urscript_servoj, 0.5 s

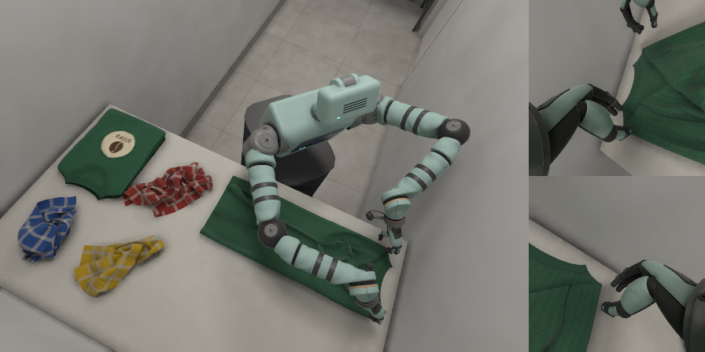R joints 95 42 -56 63 90 -78 41, 734 -119 898, 0 0 -100, 93 37 0, 30, tips 13 18 104, 18 61 105, 4 61 105. L joints 131 50 -108 107 92 -71 112, 582 61 898, 0 0 -100, -100 -1 0, 30, tips 13 -19 104, 18 -61 105, 4 -61 105. Torso joints 128. Base. Camera 587 -528 1898, -37 27 -89, 42 90 10
servoj([1.6616, 0.7352, -0.9733, 1.1036, 1.5743, -1.3586, 0.7243]) # right
rq_move(159) # right
set_thumb([0.013, 0.018, 0.104]) # right
set_index([0.018, 0.061, 0.105]) # right
set_middle([0.004, 0.061, 0.105]) # right
servoj([2.2867, 0.8784, -1.8849, 1.8644, 1.6100, -1.2363, 1.9573]) # left
rq_move(161) # left
set_thumb([0.013, -0.019, 0.104]) # left
set_index([0.018, -0.061, 0.105]) # left
set_middle([0.004, -0.061, 0.105]) # left
set_torso([0.128])
set_base([0.000, 0.000, 0.0000])

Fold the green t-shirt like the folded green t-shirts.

servoj([1.6602, 0.5780, -0.9453, 0.8471, 1.5754, -1.2474, 0.4376]) # right
servoj([2.2051, 0.8669, -1.9134, 1.7993, 1.5290, -1.2099, 2.0004]) # left
set_thumb([0.013, -0.018, 0.104]) # left
set_middle([0.004, -0.060, 0.105]) # left
set_base([0.000, 0.000, 0.0004])
